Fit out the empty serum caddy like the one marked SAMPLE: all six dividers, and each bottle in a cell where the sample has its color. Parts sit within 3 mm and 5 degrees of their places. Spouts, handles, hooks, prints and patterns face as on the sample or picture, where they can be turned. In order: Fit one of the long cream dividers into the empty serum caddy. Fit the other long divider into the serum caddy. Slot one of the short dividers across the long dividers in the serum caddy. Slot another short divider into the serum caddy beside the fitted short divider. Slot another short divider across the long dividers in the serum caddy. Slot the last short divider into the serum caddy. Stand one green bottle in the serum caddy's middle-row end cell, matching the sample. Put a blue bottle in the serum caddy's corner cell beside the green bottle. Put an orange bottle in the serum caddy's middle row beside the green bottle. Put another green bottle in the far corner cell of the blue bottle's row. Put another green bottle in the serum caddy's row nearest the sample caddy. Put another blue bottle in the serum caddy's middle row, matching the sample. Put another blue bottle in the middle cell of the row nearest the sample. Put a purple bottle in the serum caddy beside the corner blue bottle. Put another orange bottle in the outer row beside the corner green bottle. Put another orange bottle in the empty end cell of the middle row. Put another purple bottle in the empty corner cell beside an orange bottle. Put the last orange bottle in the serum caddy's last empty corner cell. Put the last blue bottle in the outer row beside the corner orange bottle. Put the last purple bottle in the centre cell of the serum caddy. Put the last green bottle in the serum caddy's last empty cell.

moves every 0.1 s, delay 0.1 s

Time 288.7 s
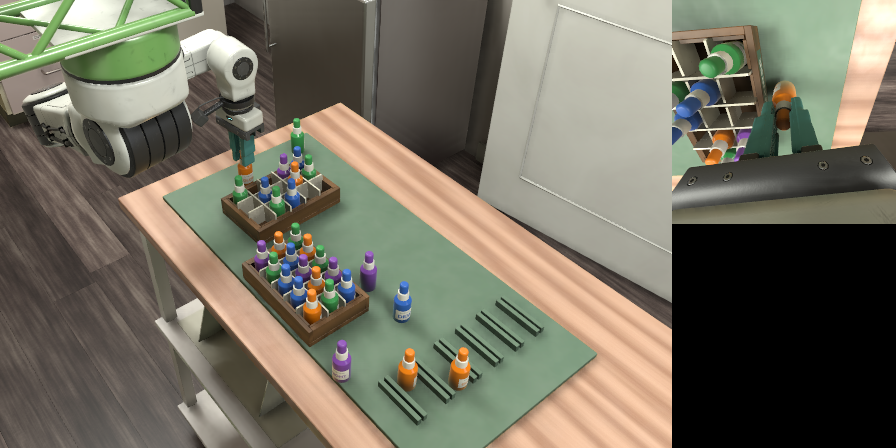C543 R452724546500600500428500569019e383667501

R501486499500529500500
R501485499500534500500
R500485499500538500500
R500486498500541500500e496480506
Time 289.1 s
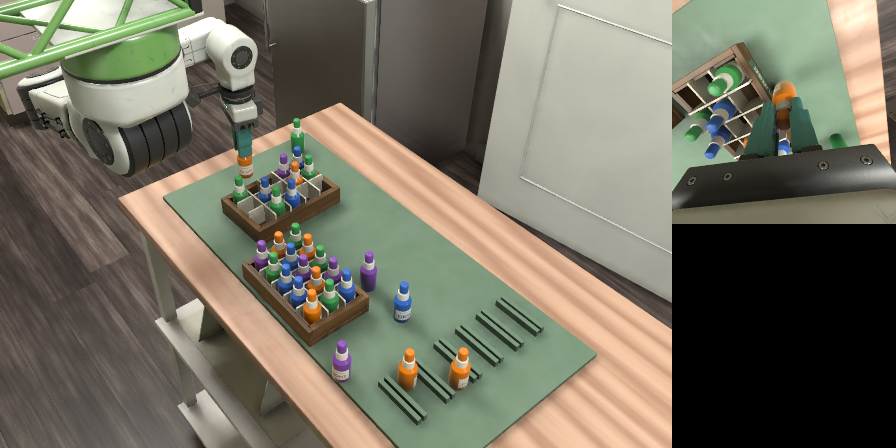C543 R453718546500600500465500594019e382661503

R501486498500543500500e496479506
R501485498500543500500e497481505
R501486498500543500500e498483504
R501486497500543500500e497484503
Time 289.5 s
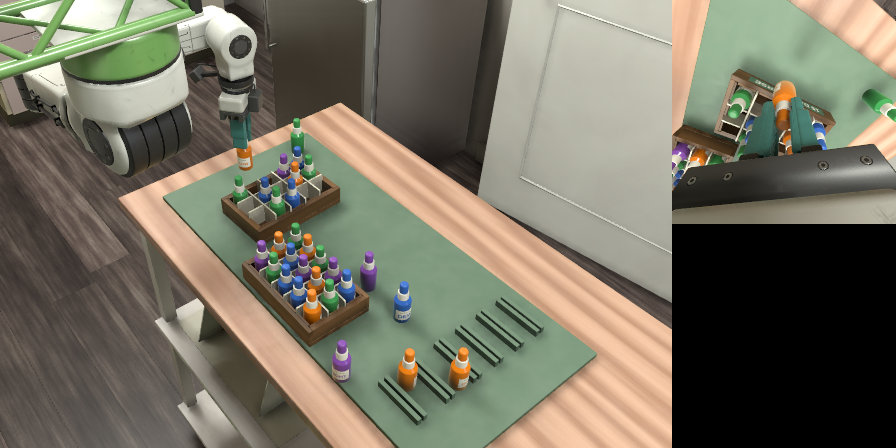C543 R453712545500600500527500596019e380653506

R502486497500542499500e498485503
R502486497500542500500
R501486496500543500500
R502486495500543500500
